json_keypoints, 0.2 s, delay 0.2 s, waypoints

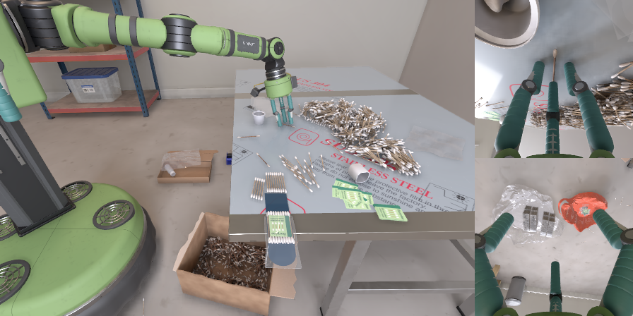R 529 -23 787, 0 0 -100, 0 100 0, 102. L 457 682 517, 29 2 -96, -54 83 -15, 31. Camera 826 19 881, -55 61 -57, 76 65 -3
{"right": {"points": [529.2, -23.8, 907.2, 529.2, -84.4, 787.1, 529.5, 37.5, 787.4]}, "left": {"points": [421.5, 678.9, 631.8, 443.1, 702.7, 513.4, 470.6, 661.0, 520.9]}}

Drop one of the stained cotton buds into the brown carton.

{"right": {"points": [530.3, -22.5, 906.4, 530.1, -83.3, 786.3, 530.3, 38.7, 786.5]}, "left": {"points": [421.5, 679.3, 626.0, 445.5, 698.8, 508.3, 467.6, 665.3, 514.2]}}
